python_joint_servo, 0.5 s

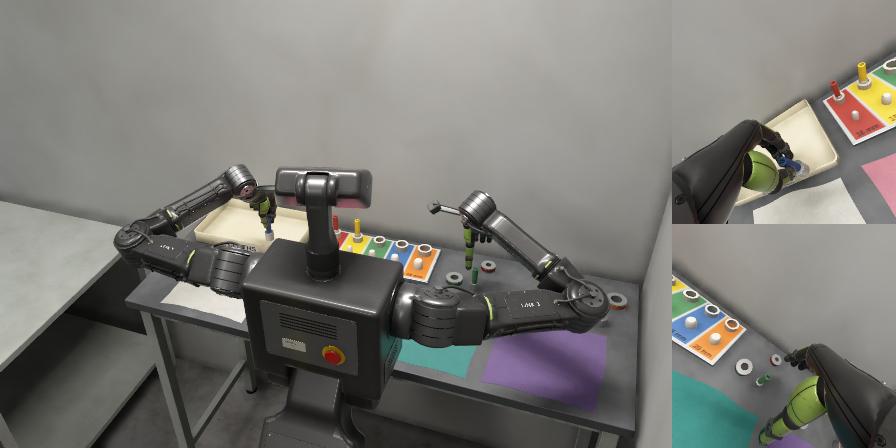R joints 71 58 -52 129 -119 96 -121, 439 -221 166, 0 0 -100, 100 0 0, 96, tips 15 -12 123, 21 106 124, 4 106 125, -13 107 122, -28 104 102. L joints 46 78 -34 122 63 -80 46, 443 358 132, 0 0 -100, -99 -12 0, 6, tips 16 -36 124, 23 -58 125, 6 -56 125, -10 -43 56, -22 -42 51. Torso joints 386. Base. Camera -885 -416 1172, 76 32 -57, 36 -93 -5
right.servo_j([1.235, 1.010, -0.910, 2.244, -2.072, 1.679, -2.104])
right.gripper.move(0.096)
right.move_thumb(0.015, -0.012, 0.123)
right.move_index(0.021, 0.106, 0.124)
right.move_middle(0.004, 0.106, 0.125)
right.move_ring(-0.013, 0.107, 0.122)
right.move_little(-0.028, 0.104, 0.102)
left.servo_j([0.800, 1.353, -0.589, 2.137, 1.092, -1.389, 0.803])
left.gripper.move(0.006)
left.move_thumb(0.016, -0.036, 0.124)
left.move_index(0.023, -0.058, 0.125)
left.move_middle(0.006, -0.056, 0.125)
left.move_ring(-0.010, -0.043, 0.056)
left.move_little(-0.022, -0.042, 0.051)
torso.move(0.386)
base.move(0.000, 0.000, 0.000)

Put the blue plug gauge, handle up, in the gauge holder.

right.servo_j([1.235, 1.012, -0.909, 2.246, -2.071, 1.679, -2.103])
left.servo_j([0.981, 1.004, -0.726, 2.164, 0.944, -1.631, 0.892])
left.gripper.move(0.000)
left.move_thumb(0.017, -0.053, 0.118)
left.move_index(0.022, -0.050, 0.122)
left.move_middle(0.006, -0.046, 0.121)
left.move_little(-0.021, -0.041, 0.051)
